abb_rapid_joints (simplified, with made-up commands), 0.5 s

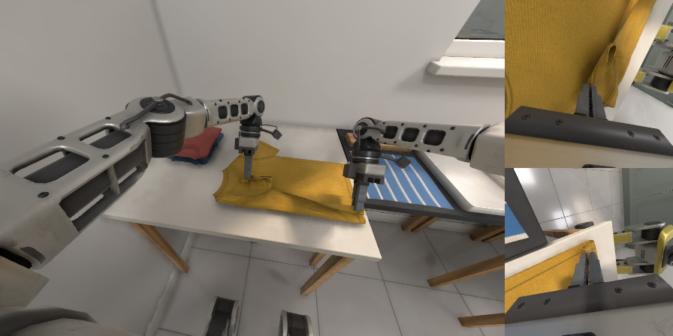R joints 90 29 -117 62 -58 102 -62, 424 -230 35, -64 0 -77, -77 -1 64, 5. L joints 85 3 -109 33 119 -102 -60, 495 94 37, -50 -1 -86, -86 -2 50, 3. Torso joints 303. Base. Camera 120 14 439, 70 12 -70, 17 -99 0
T_ROB_R: MoveAbsJ [89.6,28.6,-116.6,62.0,-57.6,101.7,-62.0], v10, fine, tool0;
T_ROB_R: g_MoveTo 4.5;
T_ROB_L: MoveAbsJ [85.1,2.7,-108.7,33.1,118.6,-101.8,-59.7], v10, fine, tool0;
T_ROB_L: g_MoveTo 2.6;
Set_torso [302.7];
Set_base [0.0,0.0,0.0];

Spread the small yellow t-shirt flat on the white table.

T_ROB_R: MoveAbsJ [89.6,28.6,-116.6,62.0,-57.5,101.7,-62.0], v10, fine, tool0;
T_ROB_R: g_MoveTo 5.8;
T_ROB_L: MoveAbsJ [84.9,1.6,-108.7,31.4,118.3,-101.9,-60.2], v20, fine, tool0;
T_ROB_L: g_MoveTo 0.0;
